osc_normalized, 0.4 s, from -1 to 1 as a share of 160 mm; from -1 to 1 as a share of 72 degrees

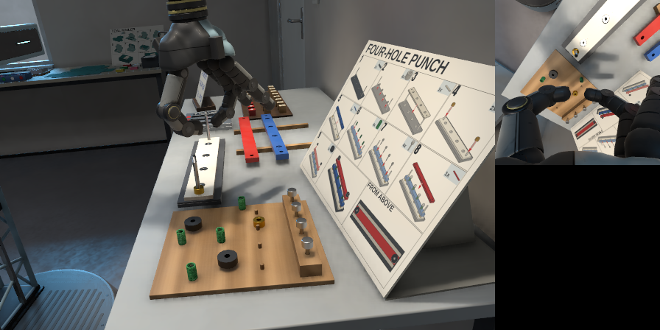R 661 -187 163, 3 3 -100, 69 72 5, 22, tips 0 -24 158, 30 124 157, 0 22 159, -30 125 157. Base. Camera 768 -801 360, -7 91 -40, 100 4 -8

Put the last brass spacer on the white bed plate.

[0.207, -0.185, -0.223, 0.000, -0.001, 0.431, 0.71, 0.000, 0.000, 0.000, 0.000, 0.000, 0.000, 0.000, 0.000, 0.000, 0.000, 0.000, 0.000, 0.000, 0.000, 0.000]
